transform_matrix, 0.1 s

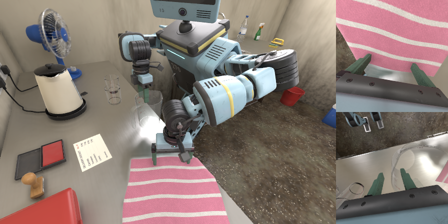R 440 157 1023, 0 6 -100, -1 100 6, 46. L 476 459 935, 0 1 -100, 88 -47 -1, 110. Camera 685 717 1413, -45 -65 -61, -84 54 5
right matrix: -1.000 -0.008 0.001 0.440 -0.008 0.998 0.059 0.157 -0.001 0.059 -0.998 1.023; gripper: 0.046
left matrix: 0.468 0.883 -0.005 0.476 0.883 -0.468 0.010 0.459 0.007 -0.009 -1.000 0.935; gripper: 0.110

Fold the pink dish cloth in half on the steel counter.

right matrix: -1.000 -0.008 0.001 0.440 -0.008 0.998 0.059 0.157 -0.001 0.059 -0.998 1.019; gripper: 0.006
left matrix: 0.468 0.884 -0.003 0.476 0.884 -0.468 0.010 0.459 0.007 -0.008 -1.000 0.926
